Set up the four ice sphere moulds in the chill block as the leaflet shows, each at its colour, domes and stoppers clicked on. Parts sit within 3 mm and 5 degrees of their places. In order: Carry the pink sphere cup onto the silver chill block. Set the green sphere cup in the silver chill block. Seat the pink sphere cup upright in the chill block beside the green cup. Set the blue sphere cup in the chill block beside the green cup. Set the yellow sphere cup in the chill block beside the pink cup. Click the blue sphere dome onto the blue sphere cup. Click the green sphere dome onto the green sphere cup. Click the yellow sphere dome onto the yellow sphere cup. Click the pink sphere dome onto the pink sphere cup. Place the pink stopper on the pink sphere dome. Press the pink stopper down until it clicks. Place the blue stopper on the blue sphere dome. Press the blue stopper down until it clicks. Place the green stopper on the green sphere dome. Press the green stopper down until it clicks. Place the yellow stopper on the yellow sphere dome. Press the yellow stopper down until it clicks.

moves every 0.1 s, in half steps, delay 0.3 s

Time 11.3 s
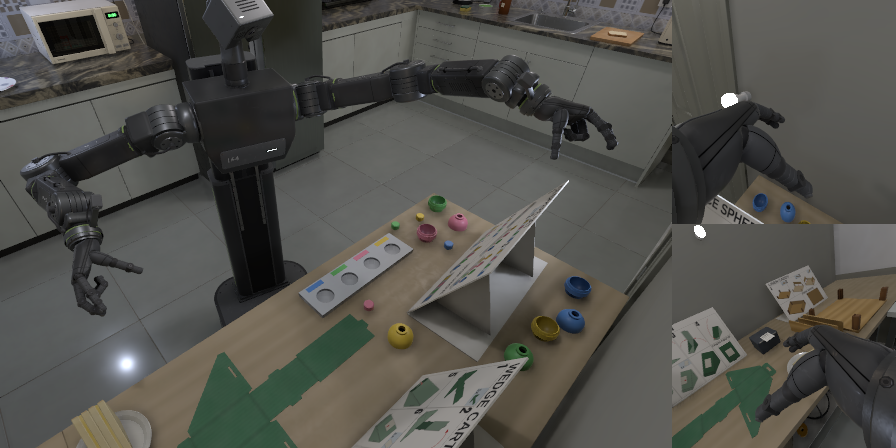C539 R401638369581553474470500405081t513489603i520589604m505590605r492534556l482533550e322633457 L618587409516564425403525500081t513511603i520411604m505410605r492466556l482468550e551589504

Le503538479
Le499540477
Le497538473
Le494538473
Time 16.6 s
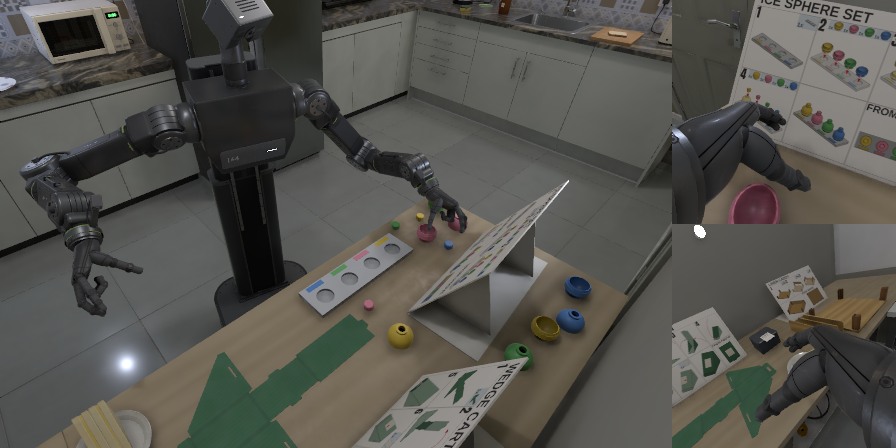C539 R401638369581553474470500405081t513489603i520589604m505590605r492534556l482533550e322633457 L579676458490563423401500514077t513506604i520416605m505415605r492466556l482468550e526675557

L476556536e461500538
L488550518503502501500t500496500i500503500m500503500e475500519
L496536508t500491500i500509500m500508500e486504504
Lt500487500i500512500m500512500e493502500
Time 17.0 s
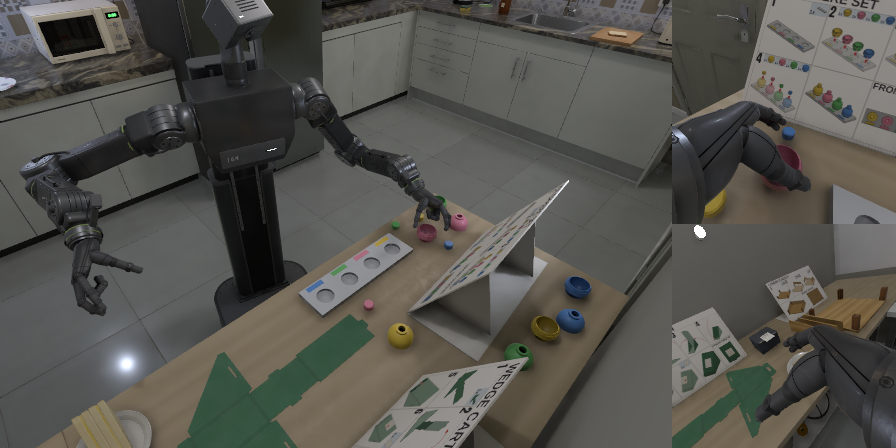C539 R401638370581553474470500405081t513489603i520589604m505590605r492534556l482533550e322632457 L573685468490563423401500514077t513506604i520416605m505415605r492466556l482468550e516676567

L499508503500500500500t500488500i500511500m500512500
Lt500494500i500510500m500511500
Lt500495500i500501500m500501500
L499496503t500487500i499502500m500502500r500500498l500499498
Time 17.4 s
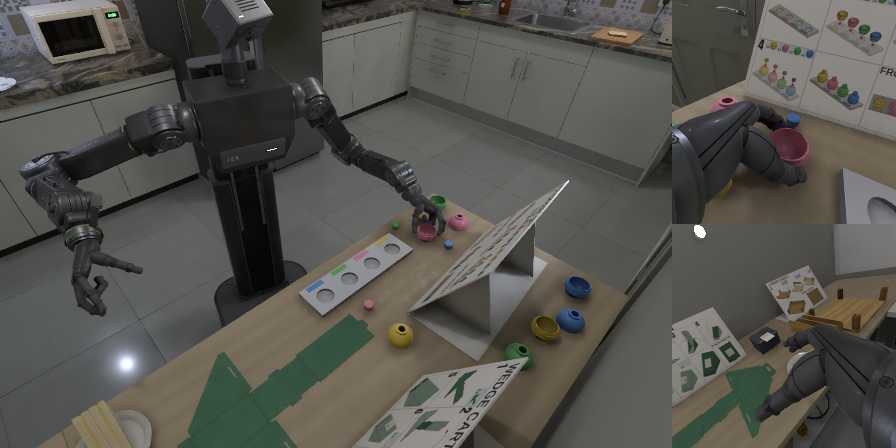C539 R401638369581553474470500405081t513489603i520589604m505590605r492534556l482533550e322632457 L572689468489564424401500514055t513495604i520427605m505426605r492466556l482468550e514676568

L498480501t500479498i499505500m500505499l500500498
L492462496500502500500t501479498i499508500m500508499r500500497l501500498
L473450482500512500500i499510499m500510498l501500498
L448450465500522500500i499511499m500511498r500500498
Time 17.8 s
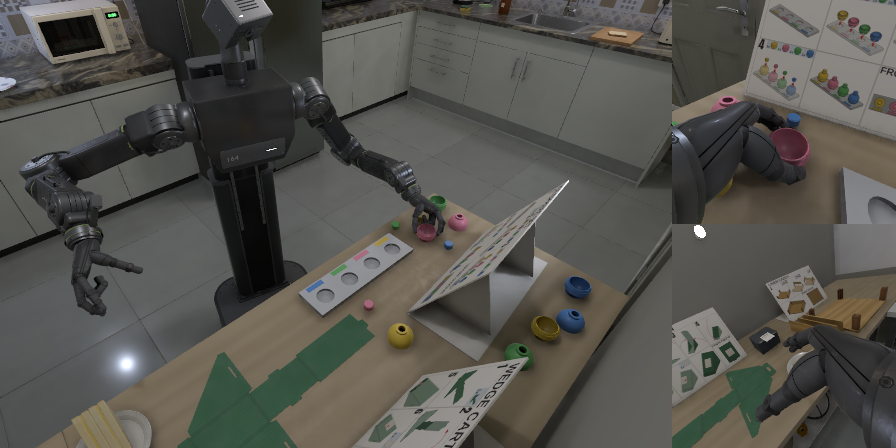C539 R401638369581553474470500405081t513489603i520589604m505590605r492534556l482533550e322632457 L572689468489564424401500514054t513493605i520427605m505426606r492466554l482467549e514676568

L422460444498534501500r500500498l500500498e537484494
L404474432498542501500r500500498l500500498
L392488425500548500500
L391498427500548500500r500500498l500499498
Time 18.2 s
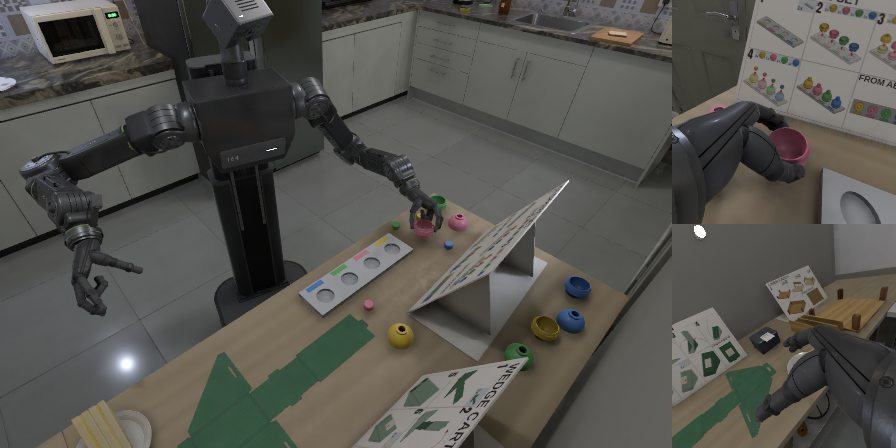C539 R401638370581553474470500405081t513489603i520589604m505590605r492534556l482533550e322632457 L563681462480564426404500526053t513492605i520428605m505426605r492467551l482467546e518675567

L404502436500540500500
L423502450498532501500
L453500469498520501500r500499498l500499499
hold
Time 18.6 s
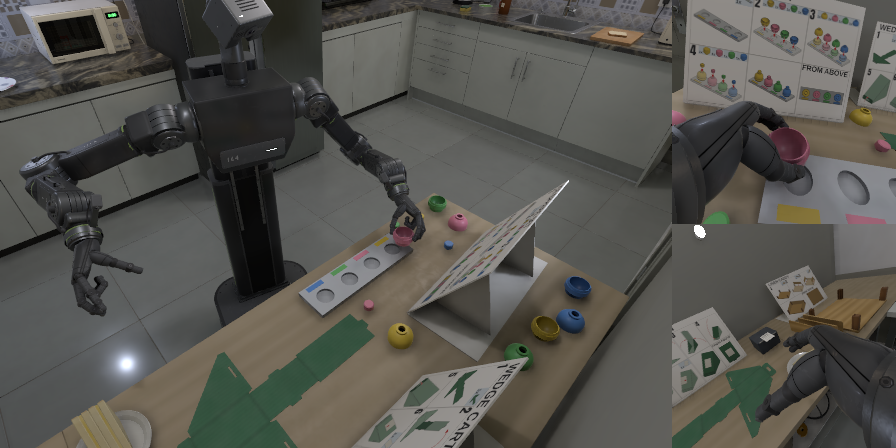C539 R401638369581553474470500405081t513489603i520589604m505590605r492534556l482533550e322632457 L547680452464564432412500547053t513492605i520428605m505426605r492467549l482466544e524674563

hold
L498500501
hold
Lr500499499
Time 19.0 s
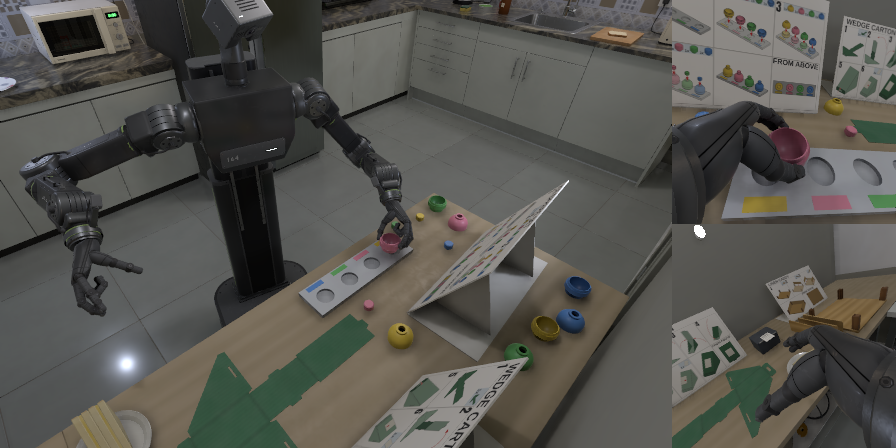C539 R401638369581553474470500405081t513489603i520589604m505590605r492534556l482533550e322632457 L541680448458564435416500554053t513492605i520428605m505426605r492466548l482465543e525674560

L492498496500502500500
L477498484502506499500
L458498470504510499500
L441500455506514498500
L438506455506514498500
L448516462
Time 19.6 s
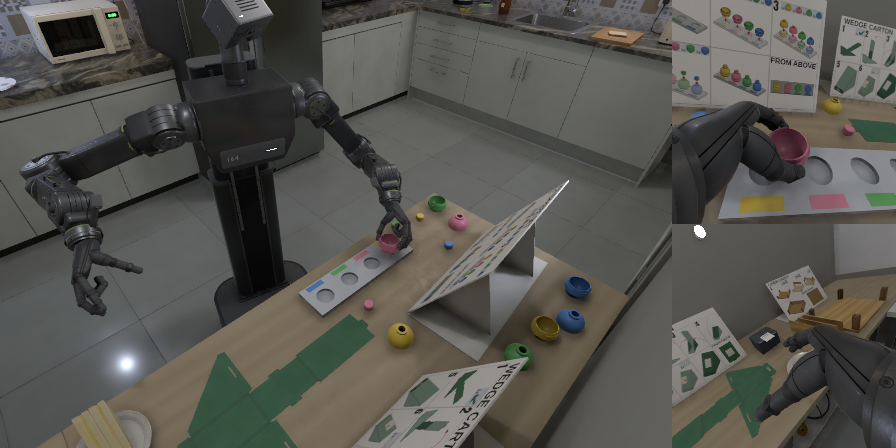C539 R401638370581553474470500405081t513489603i520589604m505590605r492534556l482533550e322632457 L538680445457564437418500557053t513492605i520428605m505426605r492465547l482465543e525675558

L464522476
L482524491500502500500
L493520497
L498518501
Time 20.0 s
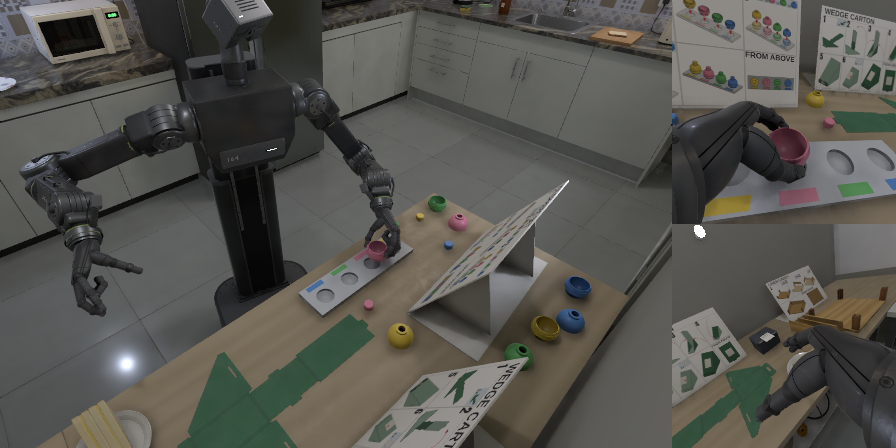C539 R401638369581553474470500405081t513489603i520589604m505590605r492534556l482533550e322632457 L529683439454567442421499561053t513492605i520428605m505426605r492465547l482465543e524678551

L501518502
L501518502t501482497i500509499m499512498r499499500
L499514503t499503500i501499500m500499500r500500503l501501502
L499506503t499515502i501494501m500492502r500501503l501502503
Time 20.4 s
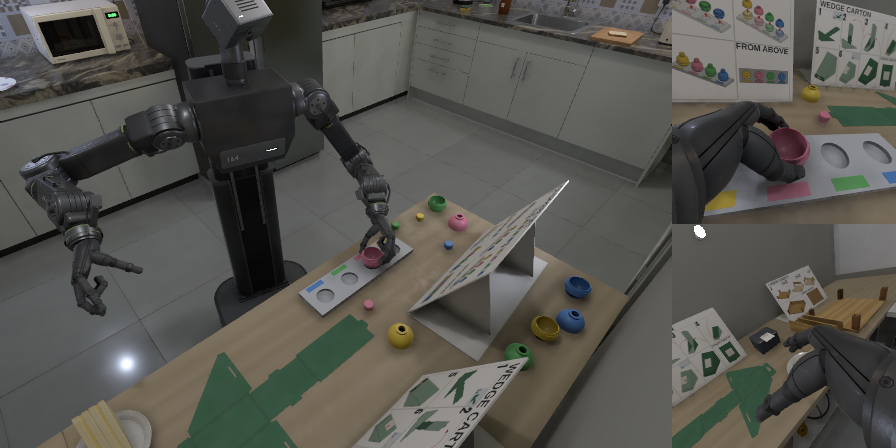C539 R401638369581553474470500405081t513489603i520589604m505590605r492534556l482533550e322632457 L528686438453566442421499562036t514482604i519434605m505432604r492465547l482465543e522679551

Lt499518502i500490501m500488502r500502503l500501504
Lt500514501i500492500m500490501r500502503
L502492503t500508500i500494500m500494500r500500502
L504472507t500508500i500493500m500493500r500500502l500500502
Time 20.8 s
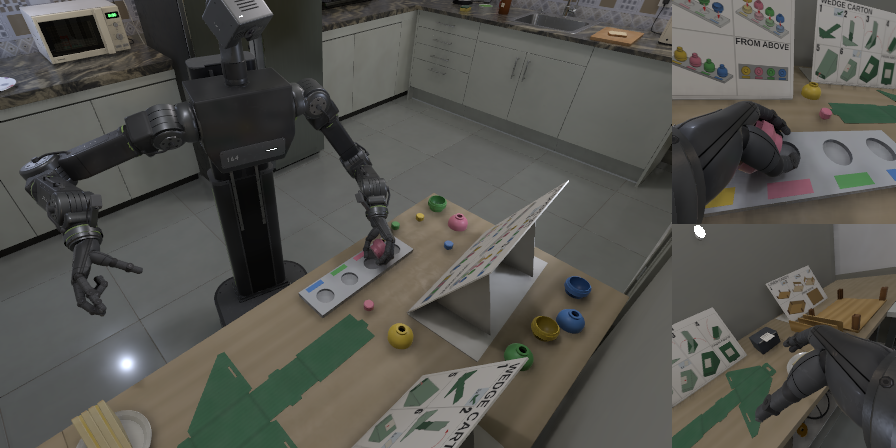C539 R401638370581553474470500405081t513489603i520589604m505590605r492534556l482533550e322632457 L528687438453567442421499562044t513487604i520432605m505429605r492466550l482467546e522679551

L512454518498498501500t500504500i500497500m500497500r500500502
L523442538500492500500t500507500i500493500m500493500r500500502
L537444562500482500500t500509500i500492500m500492500l500500501
L550454585498470501500m500495500r500500501
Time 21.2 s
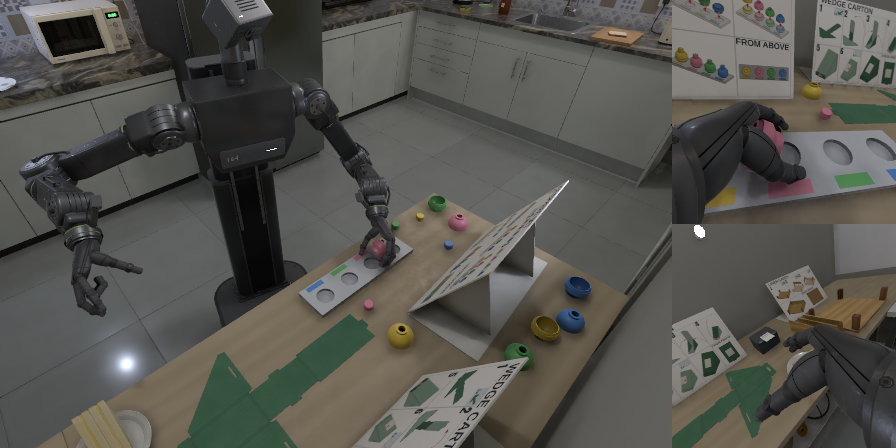C539 R401638369581553474470500405081t513489603i520589604m505590605r492534556l482533550e322632457 L528685439453567442421499562061t513496605i520424605m505421605r492467552l482467548e523678551

L561466601498462501500m500499500r500500501
L565476611497458499500r500500501
L568486616499458498500e448484588
L568494616499456498500r500499501e439484582
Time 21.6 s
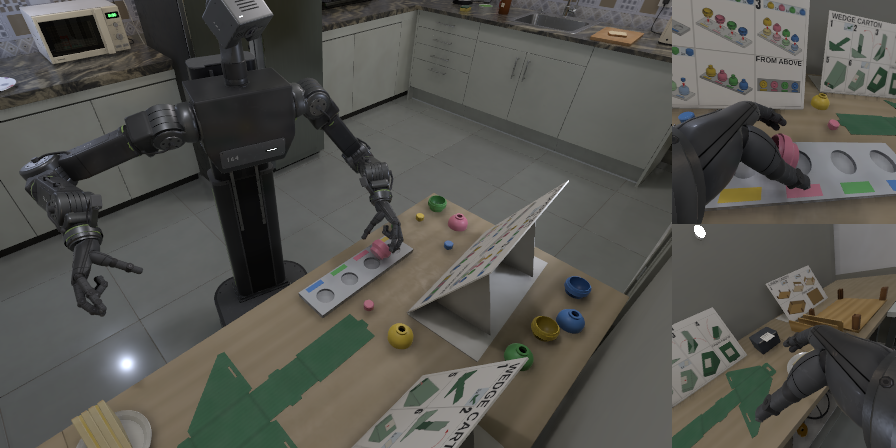C539 R401638369581553474470500405081t513489603i520589604m505590605r492534556l482533550e322632457 L535677448460566437415499553078t513506605i520416605m505415605r492467554l482467549e522675561

L571498616500456500500e431486573
L571502616498456501500e424488563
L569504617497456499500e422490552
L569508617499456498500e424492544
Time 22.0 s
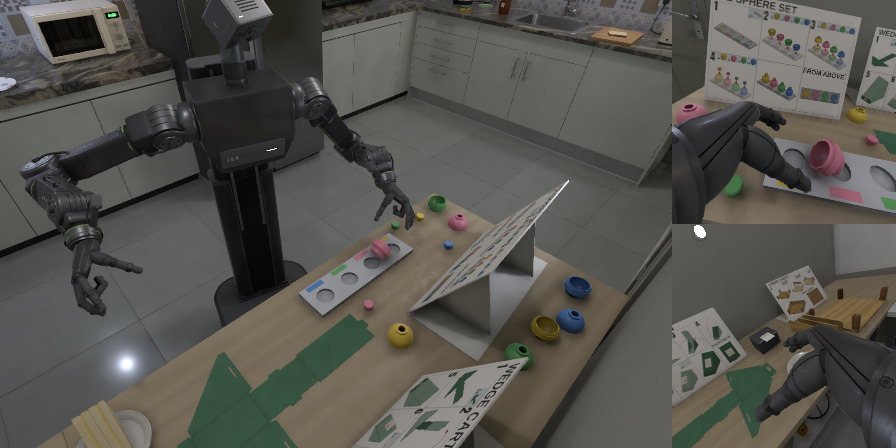C539 R401638369581553474470500405081t513489603i520589604m505590605r492534556l482533550e322632457 L547674466476565428405499531078t513506605i520416605m505415606r492466555l482467549e513673574

L568512616499456498500e427494535
L570514615499456498500e430496525
L569516613499456498500e436498516
L567518611499456498500e442502507
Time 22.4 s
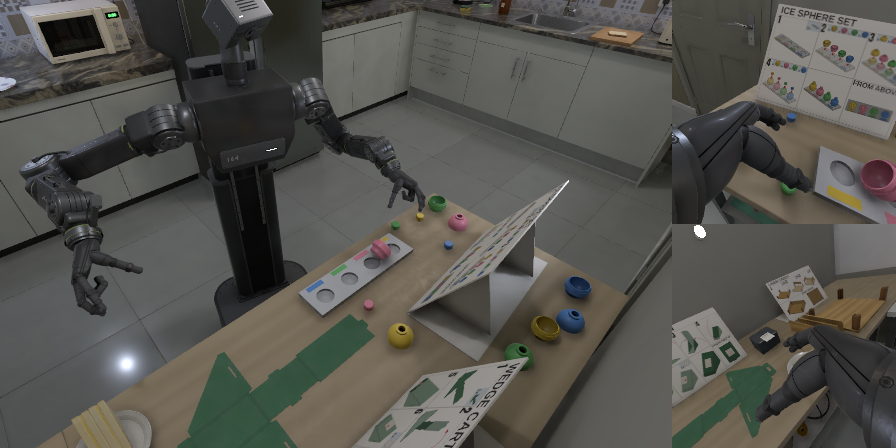C539 R401638370581553474470500405081t513489603i520589604m505590605r492534556l482533550e322632457 L560675487496564424400499505078t513506605i520416605m505415606r492466555l482467549e501671583

L561518601500460500500e453504502
L551518586500466500500e466506499
L536516560500476500500
L522512536
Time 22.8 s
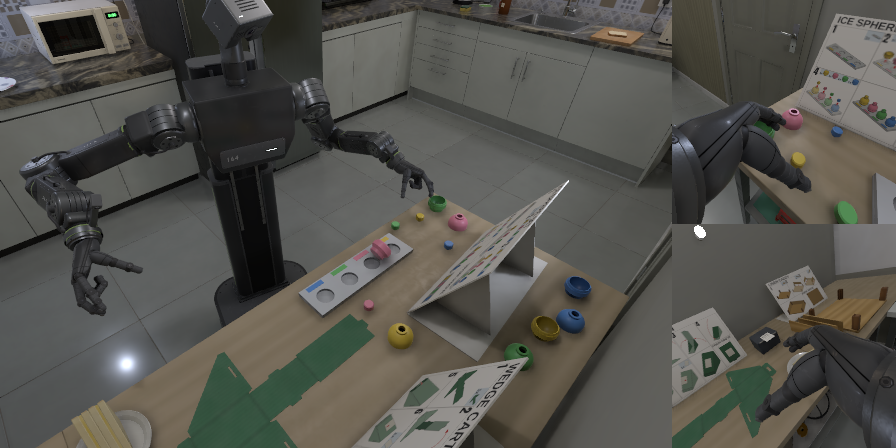C539 R401638370581553474470500405081t513489603i520589604m505590605r492534556l482533550e322632457 L572678504514564424402500481078t513506605i520416605m505415606r492466555l482467549e492671585

hold
hold
hold
hold
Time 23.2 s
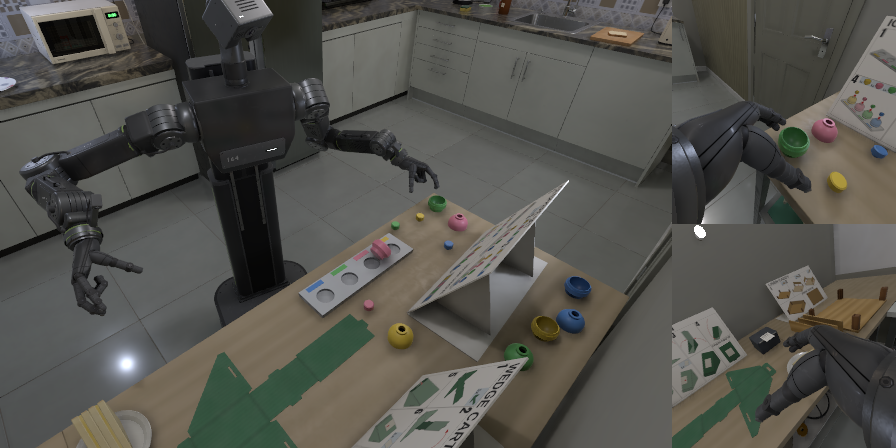C539 R401638370581553474470500405081t513489603i520589604m505590605r492534556l482533550e322633457 L577679512522564426404500472078t513506605i520416605m505415606r492466555l482467549e489671585

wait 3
L500502500
hold
hold
L501500502
hold
hold
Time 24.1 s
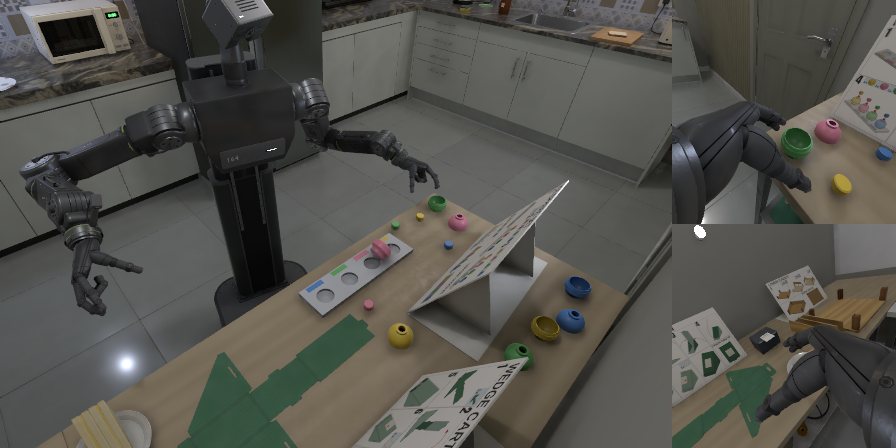C539 R401638370581553474470500405081t513489603i520589604m505590605r492534556l482533550e322633457 L577680512522564426404500471078t513506605i520416605m505415606r492466555l482467549e489672585

L514496496
L529496490
L547506483
L554520480
L549536479
L534544479
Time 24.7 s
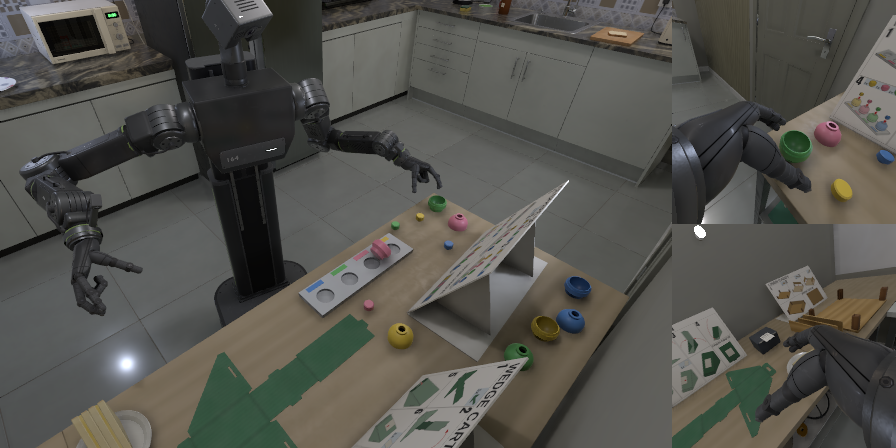C539 R401638370581553474470500405081t513489603i520589604m505590605r492534556l482533550e322633457 L582680510522564426404500471078t513506605i520416605m505415606r492466555l482467549e493672584

L520542479
L510536483t500497500i500503500m500502500l501501501
L505524489t500492500i500509500m500508500
L503514493t500488500i500512500m500511500
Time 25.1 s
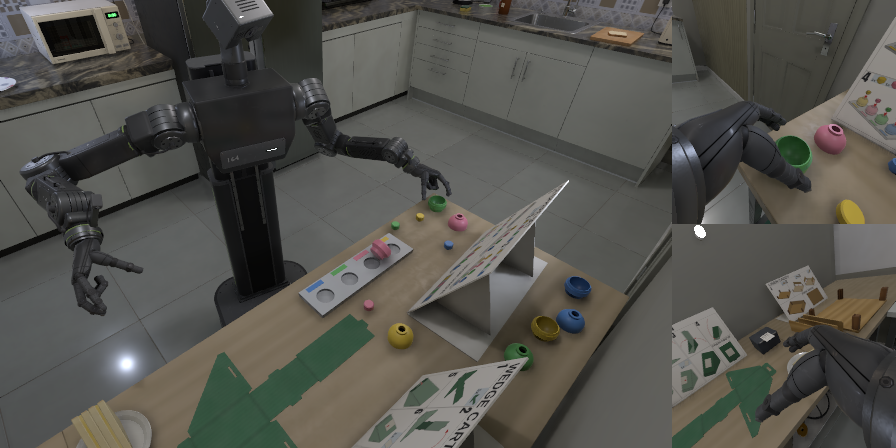C539 R401638370581553474470500405081t513489603i520589604m505590605r492534556l482533550e322633457 L587687506522564426404500471078t513506605i520416605m505415606r492466555l482467549e498675579

L502506499t500489500i500511500m500511500
Lt499489500i500510500m500512500
Lt499502500i500499500m500505500
L499496503t500495500i500501500m500501499
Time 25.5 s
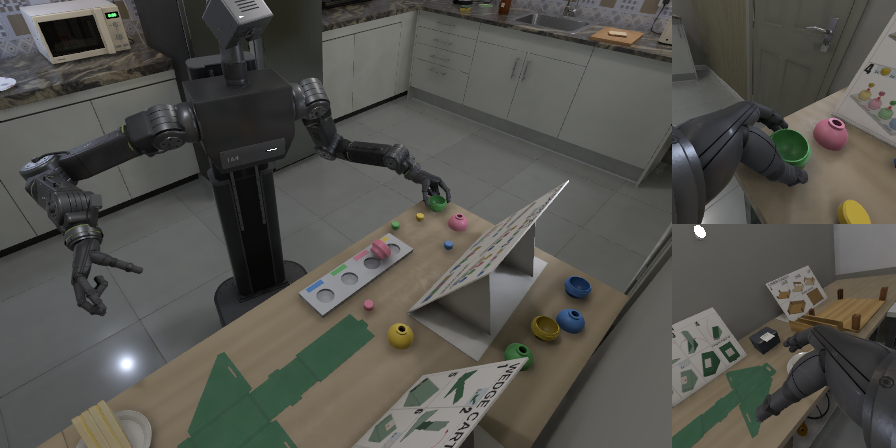C539 R401638370581553474470500405081t513489603i520589604m505590605r492534556l482533550e322633457 L588689505522564426404500471056t513495605i520427605m505426606r492466555l483468550e498676577

L498480501t501487500i499504500m500503499r500500498l500500498
L496458498500504500500t501479498i499509499m500506498e517484515
L491434487500516500500m500508498r500500497e537466530
L482418473500530500500t501481498i500510500m500510499l501500498e553450544
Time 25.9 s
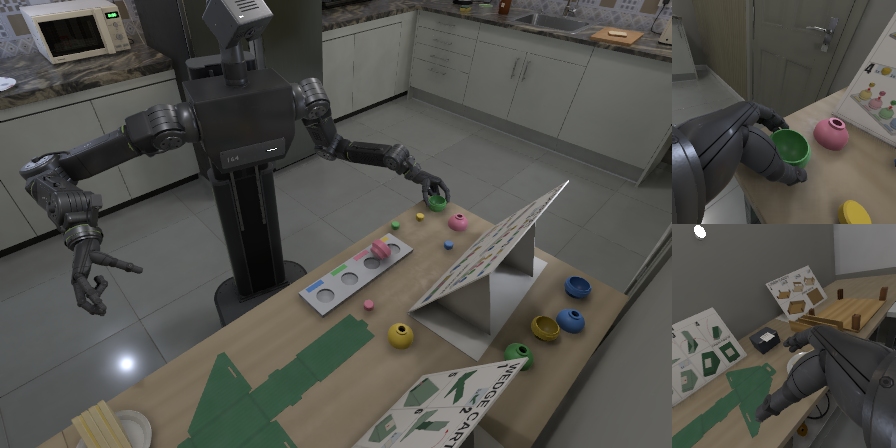C539 R401638370581553474470500405081t513489603i520589604m505590605r492534556l482533550e322633457 L588688505522564426404500471054t513495605i520428606m505428605r492466555l483468550e498676577

L470416455500540500500i500510500m500510499r500500498e563442544
L458424441500546500500r500500498l501500498
L449436428500548500500i499510499r500500498l500500498
L444448420500550500500
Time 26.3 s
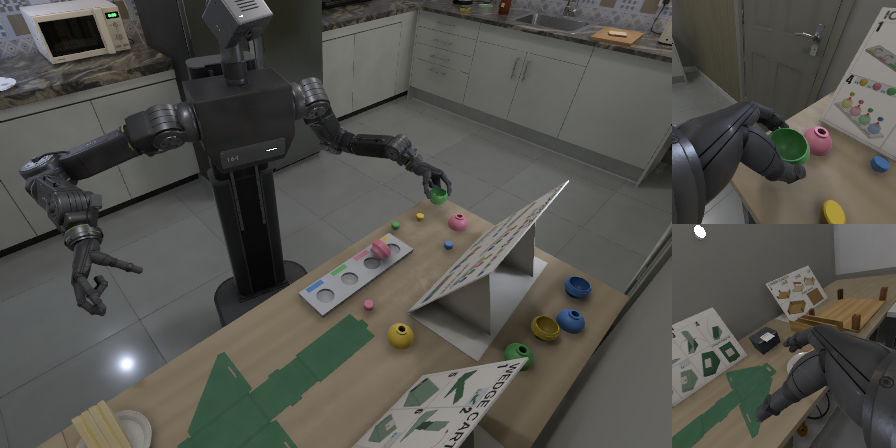C539 R401638370581553474470500405081t513489603i520589604m505590605r492534556l482533550e322632457 L585677501513564424401500483053t513493605i520429606m505428605r492466552l483467547e505670583

L440460415500550500500r500500498l500500498
L439468413500552500500
L437476413498552501500e572460488
L435482411498552501500r499499498l500499499e574458482
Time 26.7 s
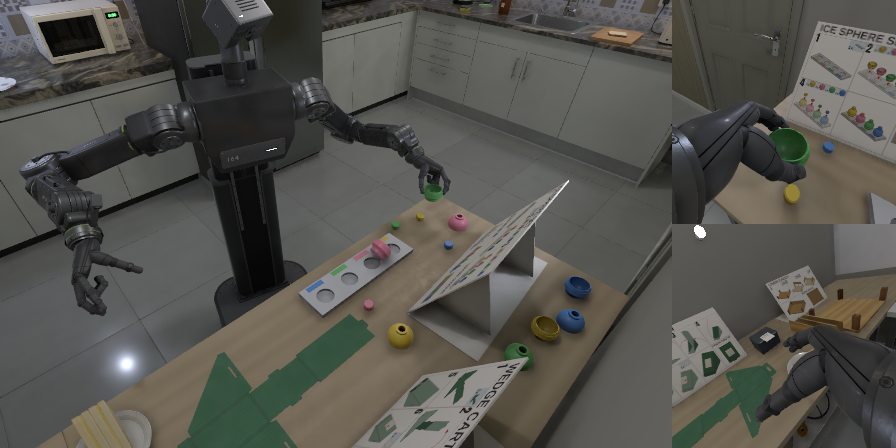C539 R401638370581553474470500405081t513489603i520589604m505590605r492534556l482533550e322632457 L576668489492564424401500510053t513493605i520429605m505428605r492466550l483467545e516662585

L436486408498550501500e578458472
L436490408497550499500
L436494408500550500500
L436498408500550500500
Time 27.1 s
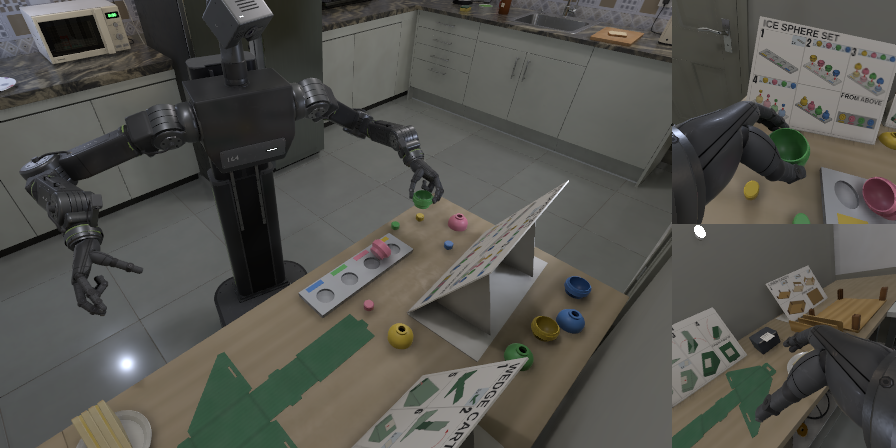C539 R401638370581553474470500405081t513489603i520589604m505590605r492534556l482533550e322632457 L563664472468564430409500541053t513493605i520429605m505428605r491465548l482466543e528656582

L436502408500550500500
L436506408498550501500
L439510409497550499500
L441514412497548499500
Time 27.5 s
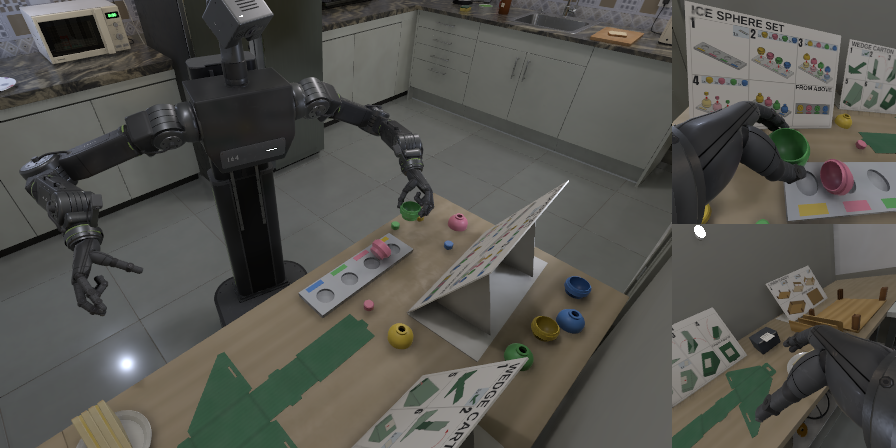C539 R401638370581553474470500405081t513489603i520589604m505590605r492534556l482533550e322632457 L553664459452564440422500563053t513493605i520429605m505428605r491465548l482466543e541648573

L441518412499548498500
L440522410500548500500
L436526408500550500500
L435532406497550499500
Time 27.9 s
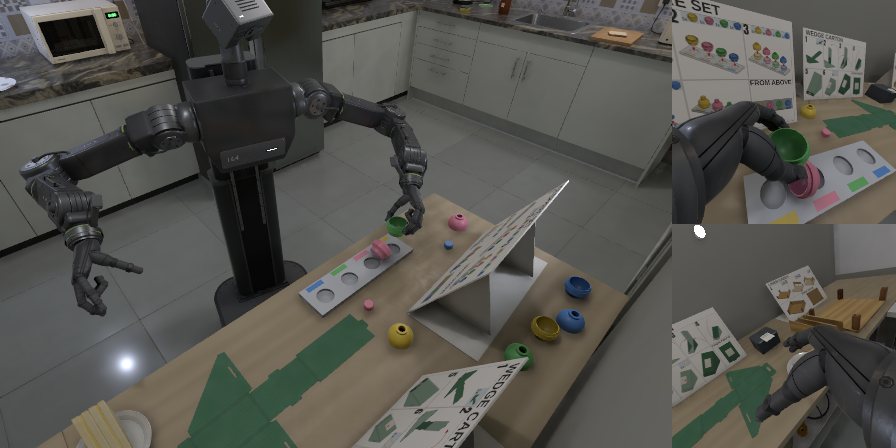C539 R401638369581553474470500405081t513489603i520589604m505590605r492534556l482533550e322632457 L543667445437564456442500581052t513493605i520429605m505428605r491465548l482466543e550646558

L435540411497550499500
L440546417499548498500
L450548432499542498500
L461546449499532498500
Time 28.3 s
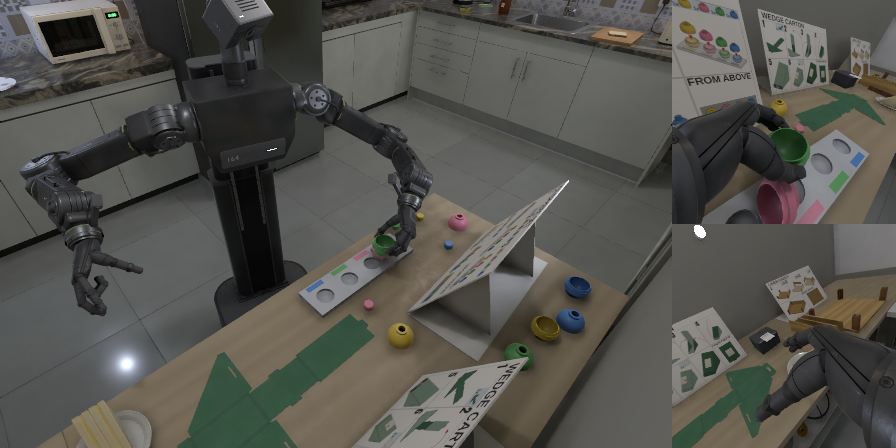C539 R401638369581553474470500405081t513489603i520589604m505590605r492534556l482533550e322632457 L532672431427564475467500594053t513493605i520429605m505428605r491465548l482466543e548657537

L476532471
L489516488499508498500
hold
hold
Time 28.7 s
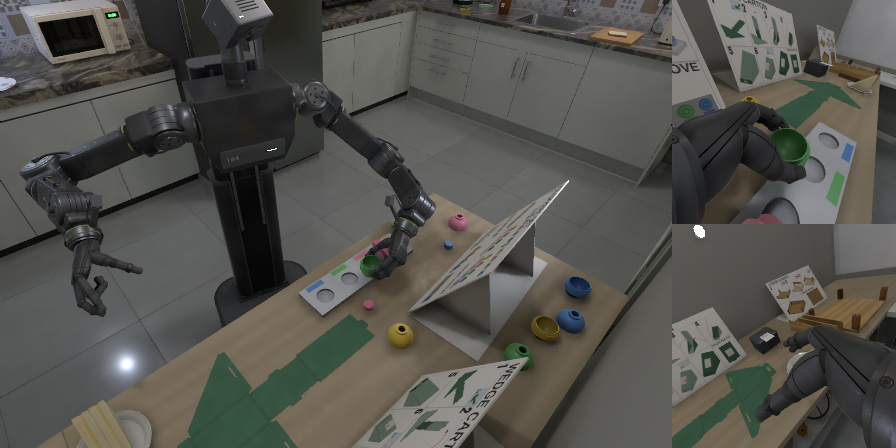C539 R401638369581553474470500405081t513489603i520589604m505590605r492534556l482533550e322633457 L525680421424564490487500599053t513493605i520429605m505428605r491465548l482466543e544662522

hold
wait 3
L498498504
hold
hold
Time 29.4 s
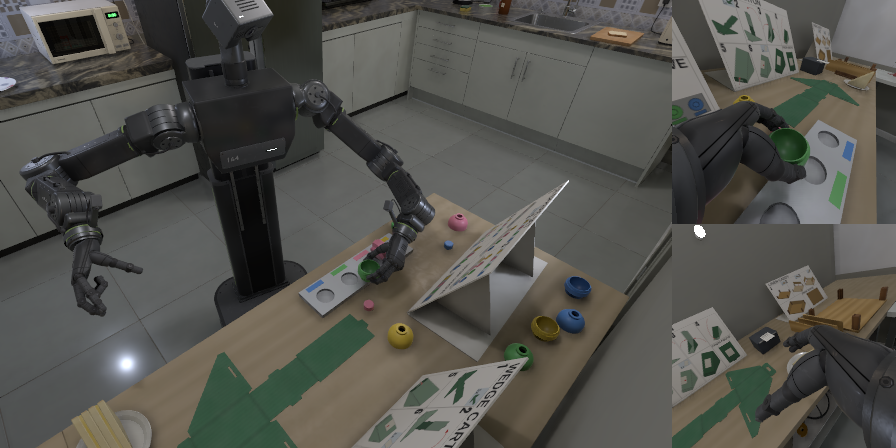C539 R401638369581553474470500405081t513489603i520589604m505590605r492534556l482533550e322633457 L525680421424564491488500599053t513493605i520429605m505428605r491465548l482466543e543662521

hold
L495498503500492500500
L492498506500484500500
L488500508500472500500
L487500509502462499500
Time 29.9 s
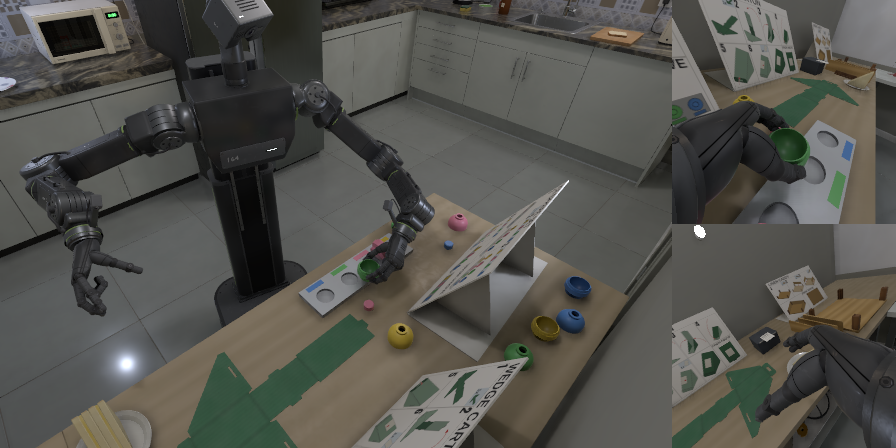C539 R401638369581553474470500405081t513489603i520589604m505590605r492534556l482533550e322633457 L524680421424564490488500599053t513493605i520429605m505428605r491465548l482466543e543662522

L485500510502456499500
L482498509500454500500
L482498509500454500500
L482498509500452500500
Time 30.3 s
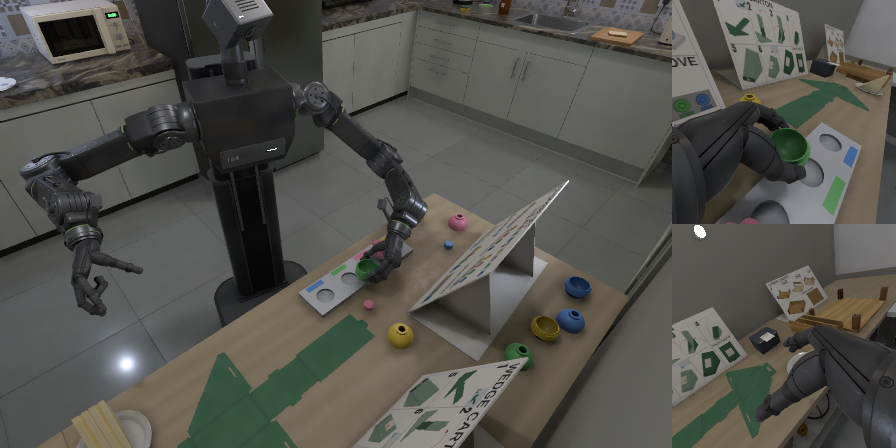C539 R401638369581553474470500405081t513489603i520589604m505590605r492534556l482533550e322633457 L523680422427565479472499596052t513493605i520429605m505428605r491465548l482466543e544663529

L482498509500452500500
L481498508500450500500
L481498508500450500500
L483500507500450500500
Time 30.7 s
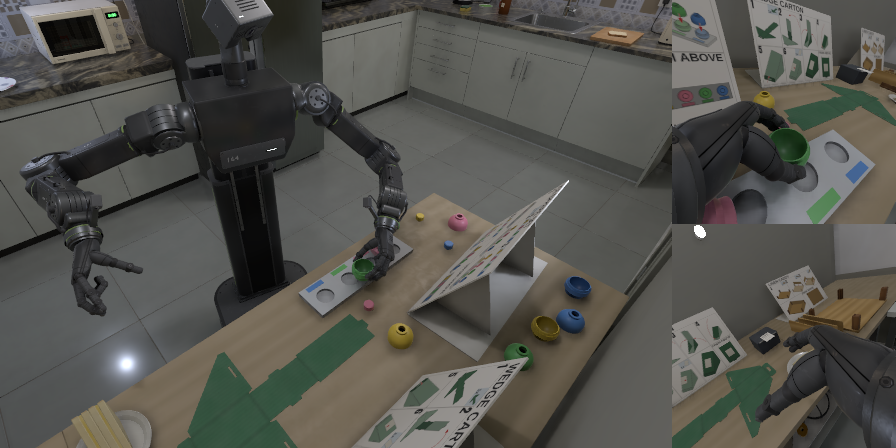C539 R401638369581553474470500405081t513489603i520589604m505590605r492534556l482533550e322633457 L520681422437565459445499583052t513493605i520429605m505428605r491465548l482466543e541666534

L483500507502450499500
L483500507502450499500
L481502508502450499500
L477504508502452499500
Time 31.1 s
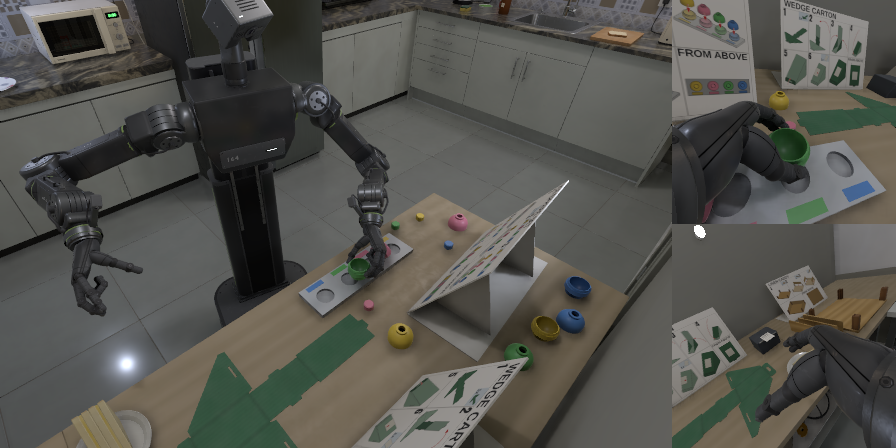C539 R401638369581553474470500405081t513489603i520589604m505590605r492534556l482533550e322632457 L517680423450565443424499565052t513493605i520429605m505428605r491465548l482466543e531675535

L477508508501456502500
L476512507501464502500
L482518505501474502500
L488522503502486499500e472512497
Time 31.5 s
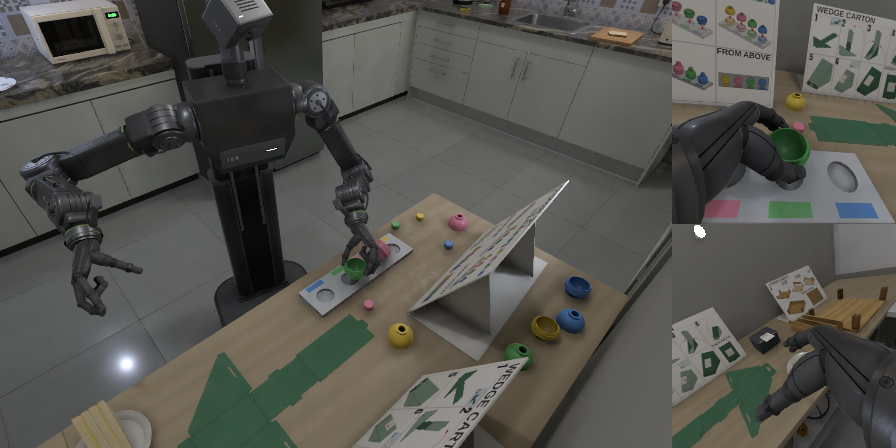C539 R401638369581553474470500405081t513489603i520589604m505590605r492534556l482533550e322632457 L515681423466566433411499545052t513493605i520429605m505428605r491465548l482466543e517683532

L495524503e489504502
L499524503
L501522502
L499520503t501486499i499507500m500507499r500499500l500499500
